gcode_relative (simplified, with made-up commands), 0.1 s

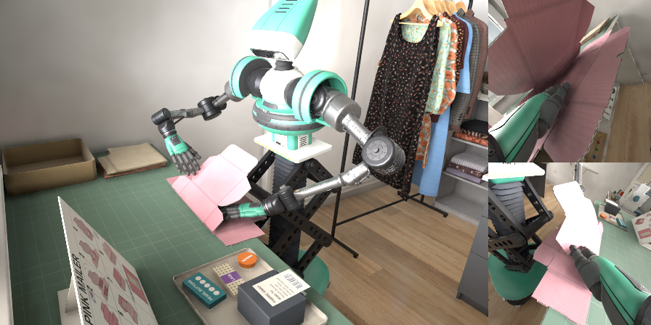R 346 -222 826, -26 -9 -96, 1 100 -9, 30, tips 55 104 74, 29 144 95, 4 153 102, -18 144 97, -40 123 85. L 317 151 715, 22 -23 -95, -66 68 -32, 30, tips 55 -104 74, 27 -143 97, 5 -155 100, -18 -146 97, -40 -123 85. Base. Camera 942 1075 1440, -52 -76 -39, -83 55 3

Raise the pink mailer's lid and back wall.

T1 G91 G1 X0.0 Y0.0 Z0.0 A0.0 B0.0 C0.0 S29.7
T2 G91 G1 X0.0 Y0.0 Z0.0 A0.0 B0.0 C0.0 S15.2
